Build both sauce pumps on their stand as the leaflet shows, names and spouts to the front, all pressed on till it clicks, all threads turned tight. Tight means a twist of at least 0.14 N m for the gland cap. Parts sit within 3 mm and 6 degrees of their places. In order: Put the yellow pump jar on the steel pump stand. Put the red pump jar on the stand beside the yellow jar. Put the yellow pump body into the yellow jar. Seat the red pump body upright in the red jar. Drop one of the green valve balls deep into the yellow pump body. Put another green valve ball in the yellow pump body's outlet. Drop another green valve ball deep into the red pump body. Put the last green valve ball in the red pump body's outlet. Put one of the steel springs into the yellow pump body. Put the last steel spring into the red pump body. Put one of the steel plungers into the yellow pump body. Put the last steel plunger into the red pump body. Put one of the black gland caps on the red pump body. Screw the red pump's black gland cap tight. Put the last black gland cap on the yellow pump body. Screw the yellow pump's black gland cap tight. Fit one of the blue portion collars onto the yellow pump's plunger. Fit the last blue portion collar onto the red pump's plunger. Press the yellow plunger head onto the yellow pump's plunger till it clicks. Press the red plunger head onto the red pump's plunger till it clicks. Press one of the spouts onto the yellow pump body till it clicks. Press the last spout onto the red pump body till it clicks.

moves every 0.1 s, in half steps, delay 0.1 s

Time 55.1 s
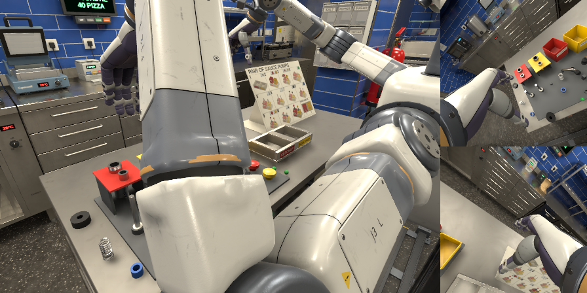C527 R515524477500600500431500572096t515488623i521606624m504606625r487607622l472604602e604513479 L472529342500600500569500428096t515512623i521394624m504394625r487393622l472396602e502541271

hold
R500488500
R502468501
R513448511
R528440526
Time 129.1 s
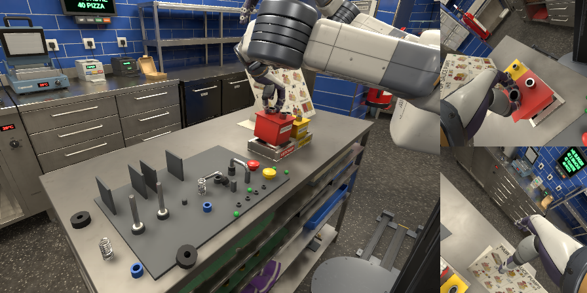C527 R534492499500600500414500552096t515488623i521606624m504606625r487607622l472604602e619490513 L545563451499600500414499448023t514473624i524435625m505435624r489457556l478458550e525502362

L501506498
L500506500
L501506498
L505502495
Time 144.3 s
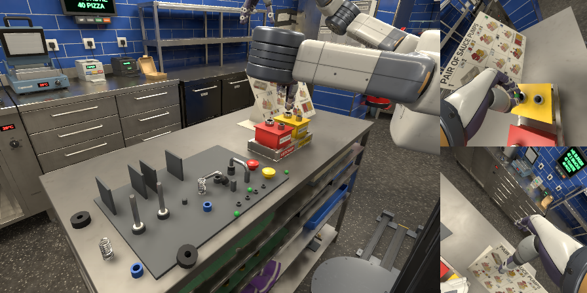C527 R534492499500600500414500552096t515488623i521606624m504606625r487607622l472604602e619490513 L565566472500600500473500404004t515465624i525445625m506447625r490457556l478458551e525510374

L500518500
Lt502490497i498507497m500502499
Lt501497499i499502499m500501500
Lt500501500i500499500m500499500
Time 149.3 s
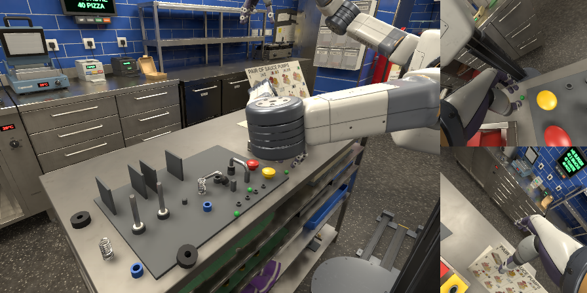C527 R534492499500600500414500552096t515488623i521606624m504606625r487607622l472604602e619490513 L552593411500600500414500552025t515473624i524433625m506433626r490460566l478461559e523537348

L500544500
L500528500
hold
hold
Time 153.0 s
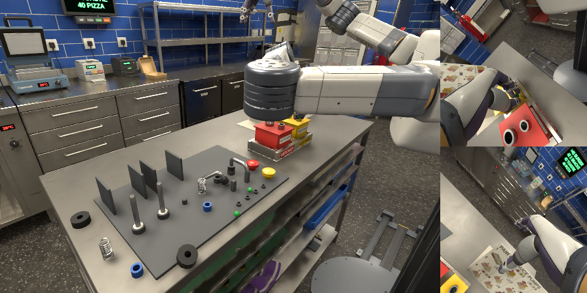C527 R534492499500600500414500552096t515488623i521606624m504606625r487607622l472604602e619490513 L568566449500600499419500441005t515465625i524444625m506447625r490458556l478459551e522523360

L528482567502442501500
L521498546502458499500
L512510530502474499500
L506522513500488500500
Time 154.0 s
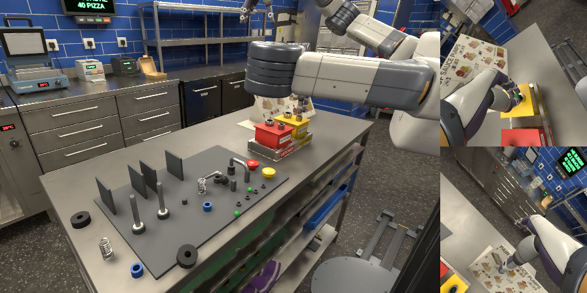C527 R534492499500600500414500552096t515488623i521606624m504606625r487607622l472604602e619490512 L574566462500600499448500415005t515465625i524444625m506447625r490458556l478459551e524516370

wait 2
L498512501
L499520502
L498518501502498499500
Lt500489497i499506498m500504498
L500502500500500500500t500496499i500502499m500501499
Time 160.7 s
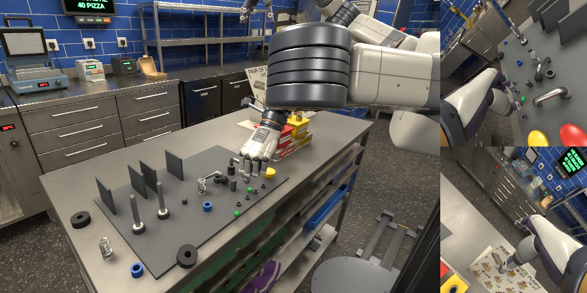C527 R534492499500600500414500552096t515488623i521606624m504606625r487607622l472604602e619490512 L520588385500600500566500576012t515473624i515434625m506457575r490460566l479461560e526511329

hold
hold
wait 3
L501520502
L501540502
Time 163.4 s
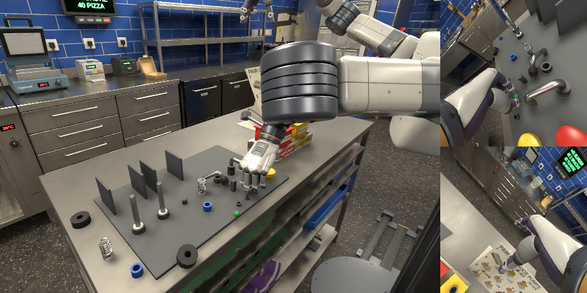C527 R534492499500600500414500552096t515488623i521606624m504606625r487607622l472604602e619490512 L520598385500600500566500575001t515466624i516442625m506456571r490460563l479461557e525516331

Lm500500497r500500497l500500498
Lm500500497r500500497l500500498
hold
L500488500m500500497r500499498l500499498
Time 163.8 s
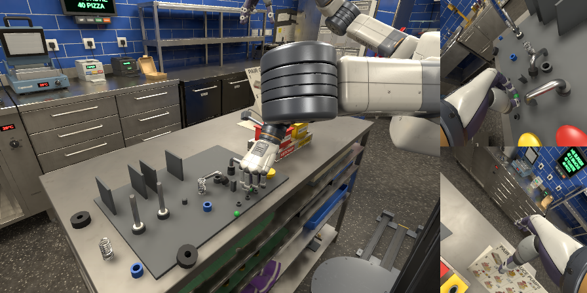C527 R534492499500600500414500552096t515488623i521606624m504606625r487607622l472604602e619490512 L520598385500600500566500575001t515466624i516442625m506456567r490460559l479460553e525516331

L502464501e503474497
L506432513500504500500
L513410532500512500500m500499498r499499499l500499499
L522408560500524500500
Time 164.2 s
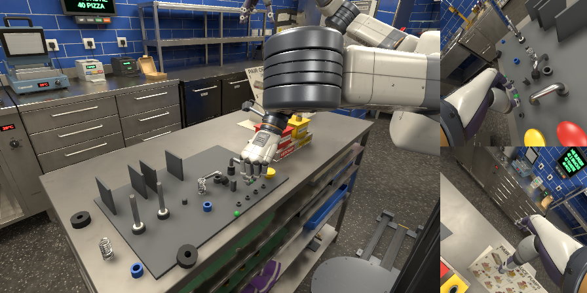C527 R534492499500600500414500552096t515488623i521606624m504606625r487607622l472604602e619490512 L521586388500600500568500573002t515466624i516442625m506456564r490459557l479459552e525510331

L533428593500534500500
L542446617498544501500m500500499r500499499e494456601
L546458626498548501500e504440617
L547462628500548500500e514440614
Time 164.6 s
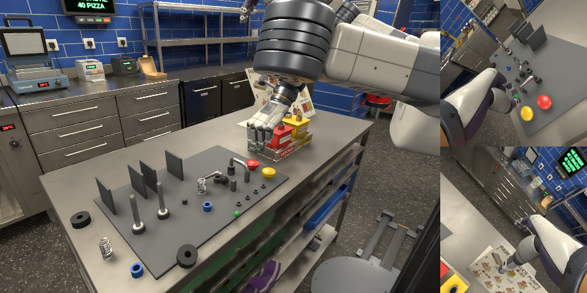C527 R534492499500600500414500552096t515488623i521606624m504606625r487607622l472604602e619490512 L528575406500600500584500555002t515466624i516442625m507455563r490458557l478458551e524503343

L547464630502548499500e518456607
L547464628502548499500e520474598
L546464626500548500500e522482591
L541468615500544500500e523486579
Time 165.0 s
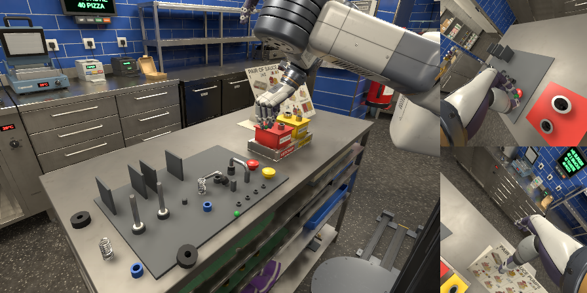C527 R534492499500600500414500552096t515488623i521606624m504606625r487607622l472604602e619490512 L537567432500600500597500524002t515466624i516442625m507455563r490458556l478458551e528494365

L536474596502536499500e520490561
L526488568502526499500e515494541
L515510541502516499500
L505520519502508499500
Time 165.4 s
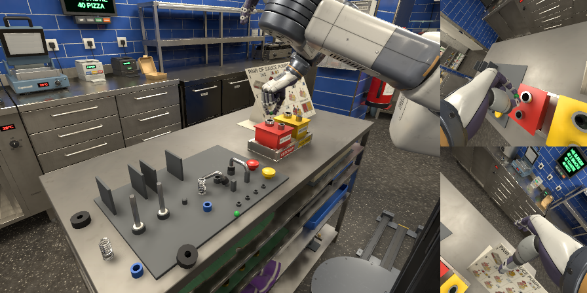C527 R534492499500600500414500552096t515488623i521606624m504606625r487607622l472604602e619490512 L544563450500600499600500501002t515466624i516442625m507455563r490458556l478458551e532492379

L500514506
hold
hold
hold
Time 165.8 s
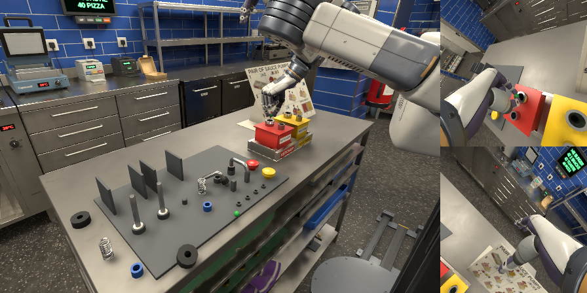C527 R534492499500600500414500552096t515488623i521606624m504606625r487607622l472604602e619490512 L544566451500600500600500499002t515466624i516442625m507455563r490458556l478458551e532493381

hold
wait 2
L500512500
L501520502
L501518502
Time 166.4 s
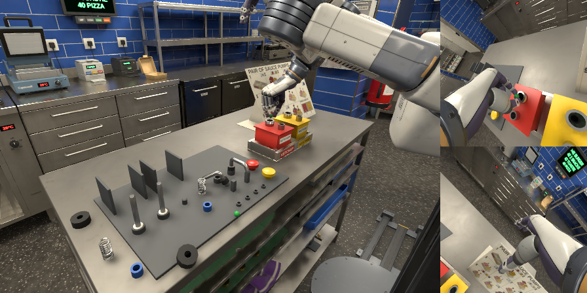C527 R534492499500600500414500552096t515488623i521606624m504606625r487607622l472604602e619490512 L544567451500600500600500499002t515466624i516442625m507455563r490458556l478458551e532494381

Lt502489497i502510497r500499499
Lt501496499i501503499r500499500
Lt500501500i500499500r500501500
Lt500503500i499497500r500501500
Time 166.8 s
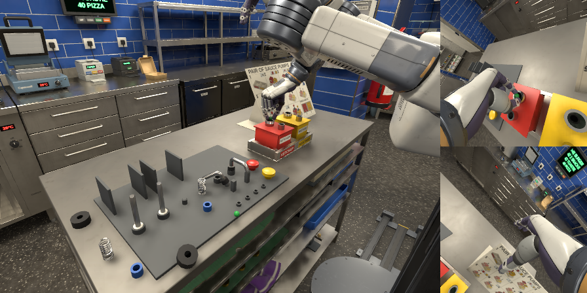C527 R534492499500600500414500552096t515488623i521606624m504606625r487607622l472604602e619490512 L544569452500600500600500499003t515466624i516441626m507455563r490457556l478458551e532495382

Lt500505500i499496500
L500500500t500508500i499492499m500501505r500500503l500501501
Lt500505500m500501504r500501504l501502505
Li500496500m500501507r500501507l500501504
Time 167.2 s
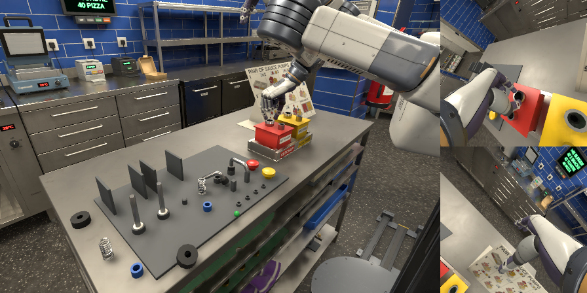C527 R534492499500600500414500552096t515488623i521606624m504606625r487607622l472604602e619490512 L544569452500600500600500499012t515472624i515435625m507456565r490459558l478459552e532495382

Lm500500504l500501503
Lm500499504r500500504l500500502
Lm500500502
Lm500500502r500500502l500500502
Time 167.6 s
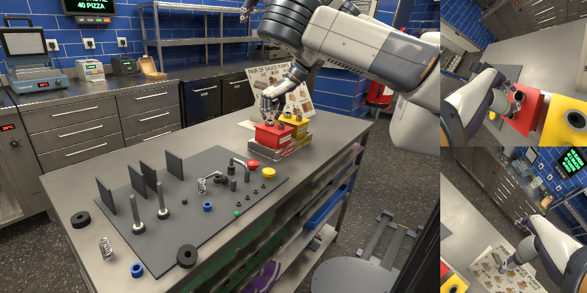C527 R534492499500600500414500552096t515488623i521606624m504606625r487607622l472604602e619490512 L544569452500600500600500499014t515474624i515432625m507456571r490460564l478460556e532495382

Lm500500502
Lm500500502l500500502
Lt500501500i500498500m499500502
Lt500509502i501489502m499499512
Lt500523502i501476502m498487534
Lt500532500i504472500m498457548
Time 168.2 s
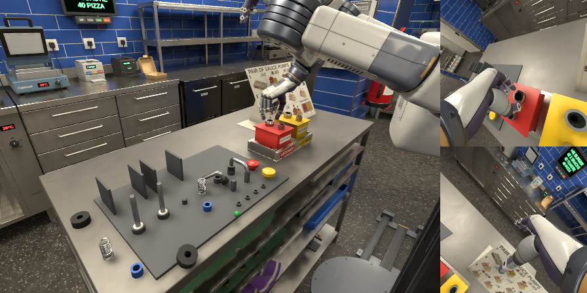C527 R534492499500600500414500552096t515488623i521606624m504606625r487607622l472604602e619490512 L544569452500600500600500499023t515479625i516425627m506457581r490460566l478460559e532495382

Lt500529497i504476497m499443538l501501501
Li507485496m502456517
Lm502474502
hold
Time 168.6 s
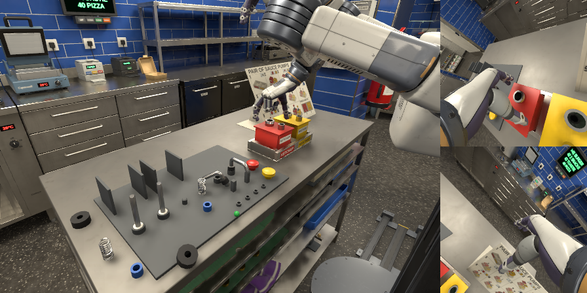C527 R534492499500600500414500552096t515488623i521606624m504606625r487607622l472604602e619490512 L544569452500600500600500499096t515511623i522397625m505401626r490460566l479461560e532495382

hold
hold
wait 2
L499478498
L498460494
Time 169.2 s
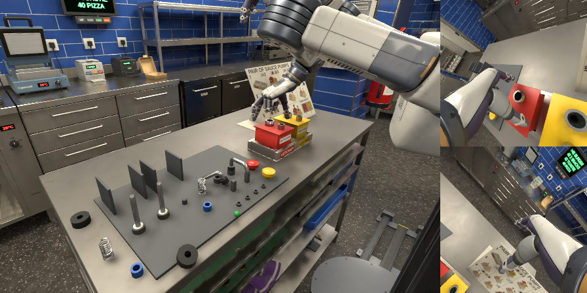C527 R534492499500600500414500552096t515488623i521606624m504606625r487607622l472604602e619490512 L544568452500600500600500499096t515512623i523398626m506393626r490460566l479461560e532494382

L492464477500496500500
L484484455500492500500t500490502i500503500m500506500
L470504425500488500500t500483502i500509500m500512500e482496434
L459518401500484500500t500485501e479502414
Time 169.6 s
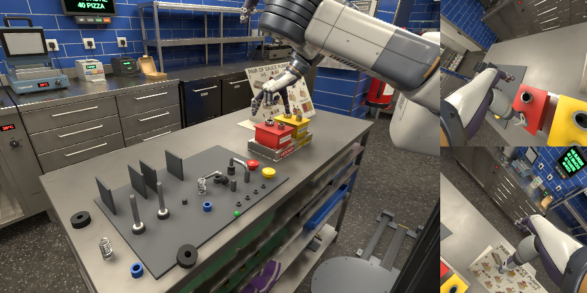C527 R534492499500600500414500552096t515488623i521606624m504606625r487607622l472604602e619490512 L543563447500600500600500502096t515510623i523400626m506395626r490460566l479461560e531492377

L455524384500480500500t500490499i500505498m500511499e478508396
L452526374498478501500t500491500i500507499m500511500e482516385
L451528372498478501500t500487500i500510500m500512500e488520379
L451528372500480500500t500487500i500512500m500512500e499522374
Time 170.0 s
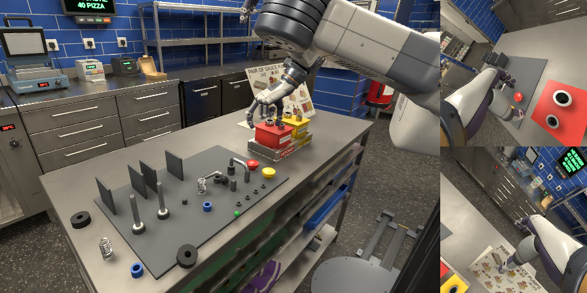C527 R534492499500600500414500552096t515488623i521606624m504606625r487607622l472604602e619490512 L534567425500600500599500515068t515493624i523410625m506410625r490460566l479461560e527494357

L452528374500480500500t500490500i500511500m500512500
L452526374500480500500t500491500i500511500m500512500
L451528372498478501500t500492500i500512500m500512500
L451528372498478501500t500498499i500502499m500502499l500500499e540540371
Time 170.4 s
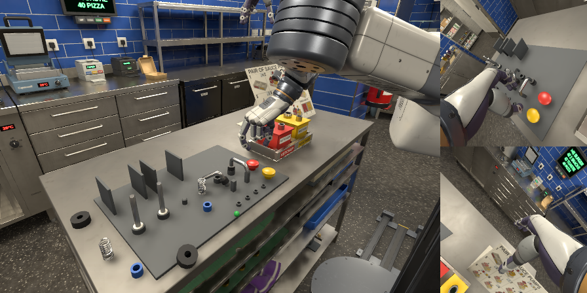C527 R534492499500600500414500552096t515488623i521606624m504606625r487607622l472604602e619490512 L524572400500600501596500528039t515479625i523425626m506425626r490460566l479461560e528499330

L452528374498478501500t500497500i500504500m500504500l500499500e551542375
L453528378500480500500t500497499m500502499e562554382
L457532392500482500500t501491498i500506499m500506499r500500498l500500498e561564397
L464540410498484501500t500499500i500501500m500501500r500500501l500501500
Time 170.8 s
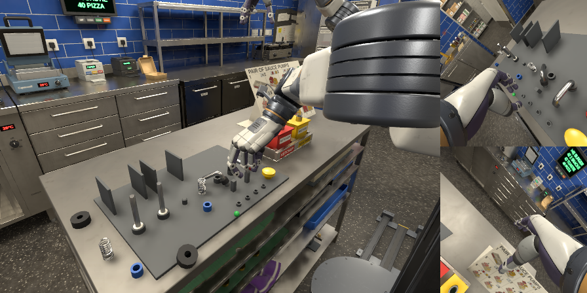C527 R534492499500600500414500552096t515488623i521606624m504606625r487607622l472604602e619490512 L514578374500600500591500542027t515474624i523431626m506432625r490460566l479460560e538509304

L479546446498490501500t500496499i500502499m500502499r500500499l500500499
L489546474t500502500i500500501m501500500r500500501l500500501e509524487
L497530495t500503501m500499501e501516496
L499512498
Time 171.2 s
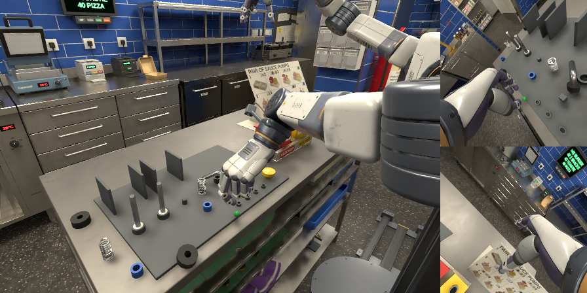C527 R534492499500600500414500552096t515488623i521606624m504606625r487607622l472604602e619490512 L509587361500600500587500549020t515469623i523434625m506435624r490460565l479461559e545518294

hold
hold
hold
L501500502
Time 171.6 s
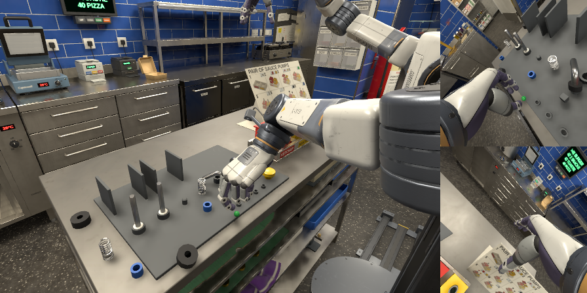C527 R534492499500600500414500552096t515488623i521606624m504606625r487607622l472604602e619490512 L509588361500600500587500549025t515473624i523434626m506433626r490460566l479461559e545519294

hold
hold
hold
L501520502500498500500
L501540502
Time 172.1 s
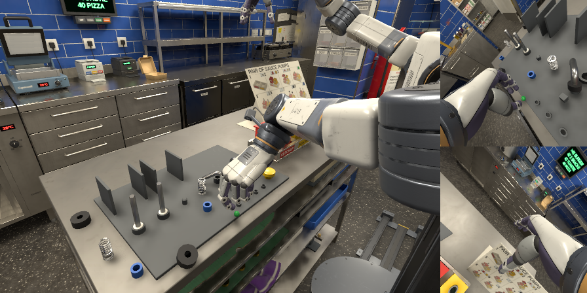C527 R534492499500600500414500552096t515488623i521606624m504606625r487607622l472604602e619490512 L509588361500600500587500549025t515473624i523434626m506433626r490460566l479461559e544519295

L501550502
L498546501e491520506
L500530500e495516505
hold
